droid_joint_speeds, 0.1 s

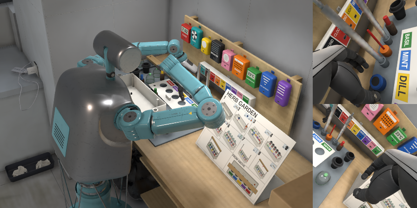R joints 124 42 -71 133 85 -104 89, 431 -137 238, 0 0 -100, 100 0 0, 14, tips 15 26 124, 15 67 125, 6 44 74. L joints 97 36 -76 75 87 -61 -9, 670 170 77, -1 0 -100, -71 70 1, 58, tips 15 -11 124, 24 -83 125, 6 -84 125. Torso joints 173. Base. Camera -425 -1315 1193, 42 71 -57, 86 -50 1

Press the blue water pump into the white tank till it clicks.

[-0.01, 0.02, 0.00, 0.00, 0.00, 0.01, -0.02, 0.85, 0.000, 0.000, 0.000, 0.000, 0.000, 0.000, 0.000, 0.000, 0.000, -0.08, -0.11, -0.01, -0.15, 0.00, 0.07, -0.08, 0.39, 0.000, 0.000, 0.000, 0.000, 0.000, 0.000, 0.000, 0.000, 0.000, -0.001, 0.000, 0.000, 0.00]
